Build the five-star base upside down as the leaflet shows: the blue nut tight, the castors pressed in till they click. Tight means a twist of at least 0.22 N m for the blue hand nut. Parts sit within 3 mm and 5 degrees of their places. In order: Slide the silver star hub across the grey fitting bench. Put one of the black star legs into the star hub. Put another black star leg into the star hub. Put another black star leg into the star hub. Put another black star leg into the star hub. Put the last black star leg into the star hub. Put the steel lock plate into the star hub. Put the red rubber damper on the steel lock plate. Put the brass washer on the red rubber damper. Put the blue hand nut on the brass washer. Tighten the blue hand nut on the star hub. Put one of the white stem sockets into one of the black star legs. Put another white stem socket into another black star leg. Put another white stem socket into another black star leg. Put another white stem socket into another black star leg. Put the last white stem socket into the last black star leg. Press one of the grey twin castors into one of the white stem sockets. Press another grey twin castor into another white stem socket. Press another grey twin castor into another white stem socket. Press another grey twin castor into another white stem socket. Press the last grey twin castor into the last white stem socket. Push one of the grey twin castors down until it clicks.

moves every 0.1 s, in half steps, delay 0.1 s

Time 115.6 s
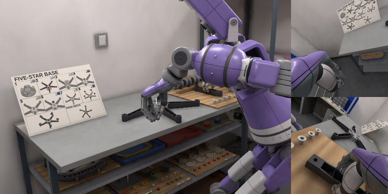C517 R593640725500600500422500437035t515521624i524571625m507572626r490540566e594544693 L506594491500600500595500469000t514459623i522450625m504450625r487449622e592556445

hold
Rt500505500i500495500m500494500
hold
Ri500498500m500494499
Rt500499500i499500500m500499499
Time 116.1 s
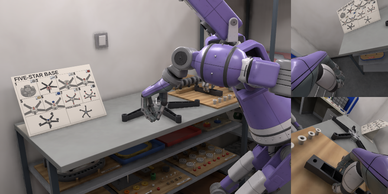C517 R593640725500600500422500437028t515524624i524568625m507568626r490540566e594543693 L506594491500600500595500469000t514459623i522450625m504450625r487449622e592556445

Rt501511498i499494499m499494498r500500499
Rt502523493i498488497m499489496r500500497
Rt503531489i498485495m499485494
Rr500500497
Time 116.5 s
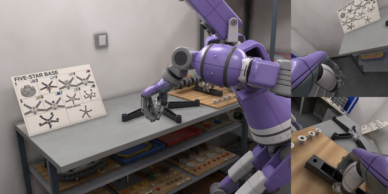C517 R593640725500600500422500437025t515526624i523567625m506566625r490540564e594543693 L506594491500600500595500469000t514459623i522450625m504450625r487449622e592556445

R500490500i498484495m500485494r500500497
R500476500
R500458500r500500497
R500440500
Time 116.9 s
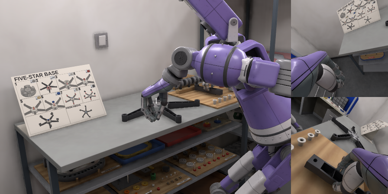C517 R593637725500600500422500437024t515527624i523567625m507566625r490540560e593542692 L506594491500600500595500469000t514459623i522450625m504450625r487449622e592556445

R496424498r500501497
R493408497
R473410491500498500500
R443424480500494500500r500501499
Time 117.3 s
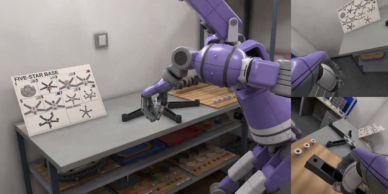C517 R592620725500600500422500437024t515527624i523567625m507566625r490541557e591532688 L506594491500600500595500469000t514459623i522450625m504450625r487449622e592556445

R416450468500490500500e453450467
R400472464499488502500
R397490461499490502500r500501499
R393496461501490503500
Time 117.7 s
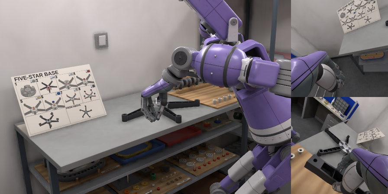C517 R574611718499600501427500432024t515527624i523566625m507566625r490542556e583521681 L506594491500600500595500469000t514459623i522450625m504450625r487449622e592555445

R395498460501490503500
R394500459501488503500
R393500461501488503500e451492477
R396498462501490503500
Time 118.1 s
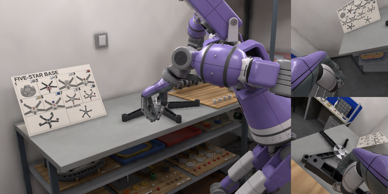C517 R552612710499600502432500426024t515527624i523566625m507566625r490543556e574517675 L506594491500600500595500469000t514459623i522450625m504450625r487449622e592555445

R395498460499490502500e465498485
R395498462501488503500e478500491
R395498462501488503500e473504493
R396498462501490503500e476508496
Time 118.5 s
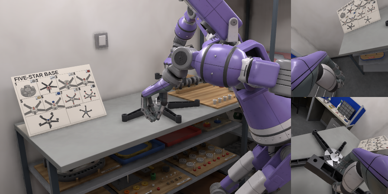C517 R530612701498600502439500421024t515527624i523566625m507566625r490543556e566516672 L506594491500600500595500469000t514459623i522450625m504450625r487449622e592556445

R395498462501490503500e467512495
R395500460501488503500e457518493
R394498459501488503500e458524497
R396498462501490503500
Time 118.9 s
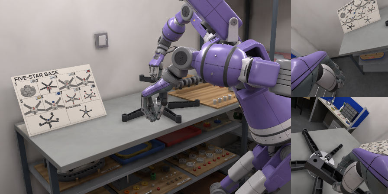C517 R508612693497600502445500416024t515527624i523566625m507566625r490543556e558519670 L506594491500600500595500469000t514459623i522450625m504450625r487449622e592555445

R398502463501490503500
R398508463500490504500e448542495
R414528468500490504500e454550502
R441558479e459558509
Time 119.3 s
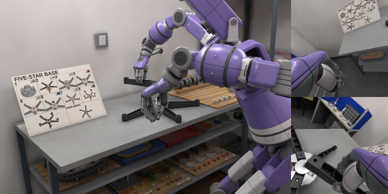C517 R487613685495600502452500412024t515527624i523566625m507566625r490543556e548526668 L506594491500600500595500469000t514459623i522450625m504450625r487449622e592555445

R468574489e466556509
R488570497
R497556501
R501542503
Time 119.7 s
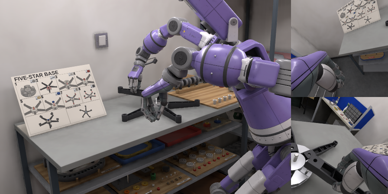C517 R480627683495600502453500412024t515527624i523566625m507566625r490543556e540537670 L506594491500600500595500469000t514459623i522450625m504450625r487449622e592555445

R502524501500498500500
R502510501
hold
hold
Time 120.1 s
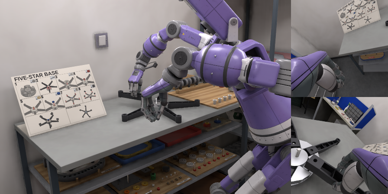C517 R481632683495600502454500411024t515527624i523566625m507566625r490543556e539541671 L506594491500600500595500469000t514459623i522450625m504450625r487449622e592555445

R500498500
R501500498501502503500
hold
R502502496501502503500
R500502496503502503500
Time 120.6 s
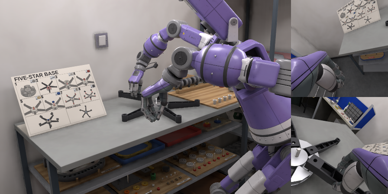C517 R481632683494600503453500412024t515527624i523566625m507566625r490543556e540541671 L506594491500600500595500469000t514459623i522450625m504450625r487449622e592555445

R500504496
R501508498
R500510500
R500510500
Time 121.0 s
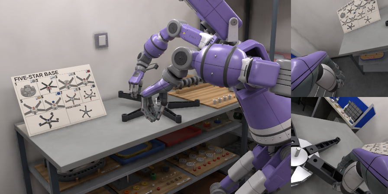C517 R481633682492600504453500412024t515527624i523566625m507566625r490543556e540540671 L506594491500600500595500469000t514459623i522450625m504450625r487449622e592555445

R500510500
R500510500
R500510500
R500512500
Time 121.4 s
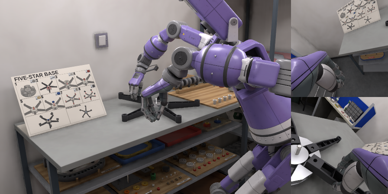C517 R481635682492600504453500412024t515527624i523566625m507566625r490543556e539542671 L506594491500600500595500469000t514459623i522450625m504450625r487449622e592555445

R500512500
R500510500
R500510500498500499500
R500512500499500497500
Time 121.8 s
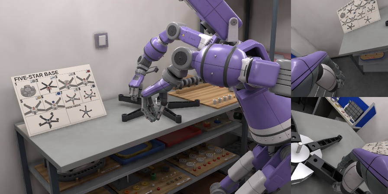C517 R481638682493600504453500412024t515527624i523566625m507566625r490543556e539543671 L506594491500600500595500469000t514459623i522450625m504450625r487449622e592555445

R498512499499500497500
R498510499499500497500
R500512500t503530489i499485496
R499512502499500497500
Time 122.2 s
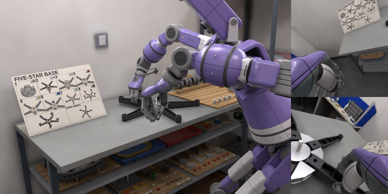C517 R481641682495600503453500412024t515527624i523566625m507566625r490543556e538546671 L506594491500600500595500469000t514459623i522450625m504450625r487449622e592555445

R499512502
R500508500498500499500
hold
hold
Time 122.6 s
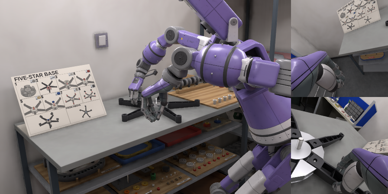C517 R480643682496600502452499412024t515527624i524566625m507566625r490543556e537549671 L506594491500600500595500469000t514459623i522450625m504450625r487449622e592555445

hold
R500500500t502527490i498487496m498487495
Rt501513497i499494498m499494498
Rt500499500i500501500m501500500
Rm501501500
Rt500499500i500501500m500502500
Rt500499500i500502500m500502500
Rt500497500i500504500m500503500
Rt500491500i500508500m500508500r500498504
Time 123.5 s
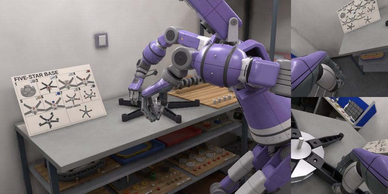C517 R480643682496600502453499412030t515524624i525569626m507569626r490543556e537549672 L506594491500600500595500469000t514459623i522450625m504450625r487449622e592555445

Rt500493500r500497506
Rt500496500i499504500r500497507
Rr500499506
hold
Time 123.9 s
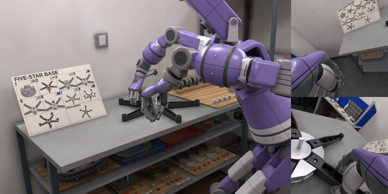C517 R480643682496600502453499412045t515517624i524577626m507577626r490539562e537549672 L506594491500600500595500469000t514459623i522450625m504450625r487449622e592555445

Rm499500500
R500492500r500501501
R500478500
R500464500
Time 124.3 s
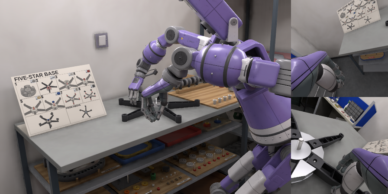C517 R480642682496600502453499412045t515517624i524577626m506577626r490540565e537548671 L506594491500600500595500469000t514459623i522450625m504450625r487449622e592555445

R500454500
R500458500
R500468500
R500482500
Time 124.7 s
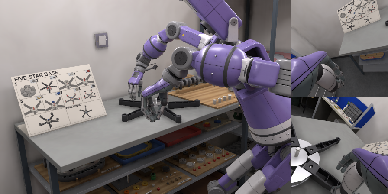C517 R480633682495600502453499412045t515517624i524577626m506577626r490540566e539543671 L506594491500600500595500469000t514459623i522450625m504450625r487449622e592555445

hold
hold
R500500500
B499502494
B497506482
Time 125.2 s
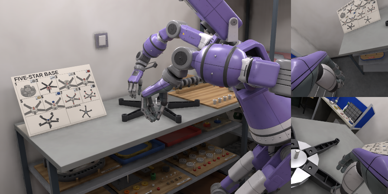C517 R481632682496600502453499412045t515517624i524577626m506577626r490540566e539541670 L506594491500600500595500469000t514459623i522450625m504450625r487449622e592555445

B495512465
B494518449
B493522438
B493524432
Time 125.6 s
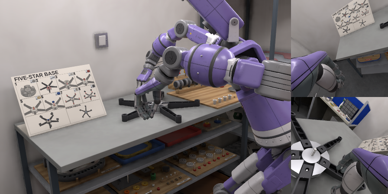C517 R496631690496600502443499418045t515517624i524577626m506577626r490540566e550541672 L499594498500600500591500459000t514459623i522450625m504450625r487449622e583555442

B493525428
B493524430
B493522436
B494518448
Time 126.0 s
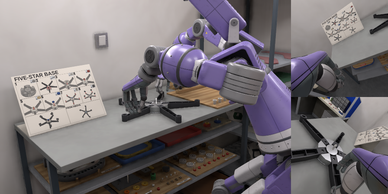C517 R524631699496600503428499431045t515517624i524577626m506577626r490540566e573541671 L489594510500600500581500441000t514459623i522450625m504450625r487449622e560555439

B496513461
B498507479
hold
hold
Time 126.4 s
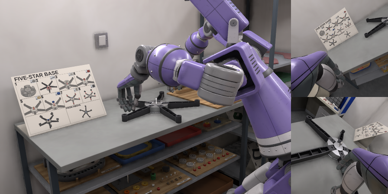C517 R538631702496600503421499438045t515517624i524577626m506577626r490540566e587541668 L485594517500600500575500434000t514459623i522450625m504450625r487449622e546555440

hold
hold
hold
R513500505500506500500
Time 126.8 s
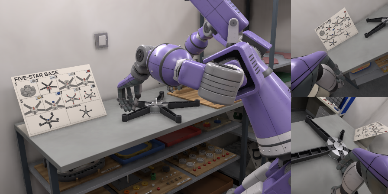C517 R538631702497600503421499438045t515517624i524577626m506577626r490540566e587541668 L485594517500600500575500434000t514459623i522450625m504450625r487449622e546555440

R530500511500514500500
R547500518500524500500
R562500522498530499500
R579500529498538499500
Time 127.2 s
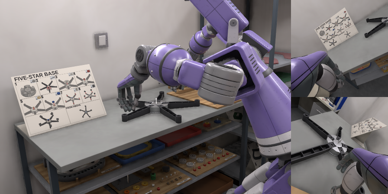C517 R545631704497600504414499448045t515517624i524577626m506577626r490540566e591539668 L485594517500600500575500434000t514459623i522450625m504450625r487449622e546555440

R590500534498544499500
R599500538498550499500
R602500537498550499500
R604500538501552498500
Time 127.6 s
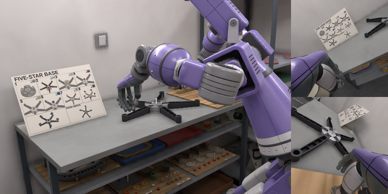C517 R564631712498600503402499479045t515517624i524577626m506577626r490540566e605534670 L485594517500600500575500434000t514459623i522450625m504450625r487449622e546555440

R602500537499550497500
R605500538498552499500
R605500540498552499500
R603500539498552499500
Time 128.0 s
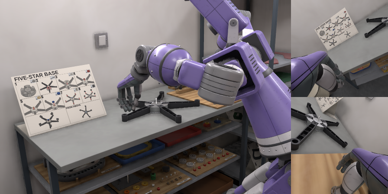C517 R586631720499600502401499516045t515517624i524577626m506577626r490540566e619531668 L485594517500600500575500434000t514459623i522450625m504450625r487449622e546555440

R603500539498550499500
R604502538500550500500
R605500538500552500500
R605500538500552500500e519504497
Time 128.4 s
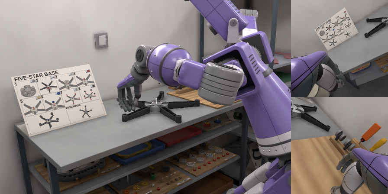C517 R607631728500600501414499551045t515517624i524577626m506577626r490540566e628531667 L485594517500600500575500434000t514459623i522450625m504450625r487449622e546555440

R603500539498550499500e513508501
R595502536498548499500e512512503
R590500534500546500500
R575500528500538500500
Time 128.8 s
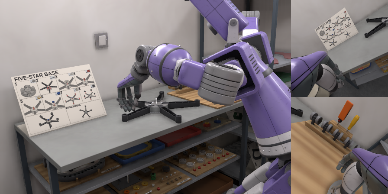C517 R628632736500600500438500578045t515517624i524577626m506577626r490540566e632533667 L485594517500600500575500434000t514459623i522450625m504450625r487449622e546555440

R562498524501530498500
R545502517501522498500
R530502511500514500500
R515500506500508500500
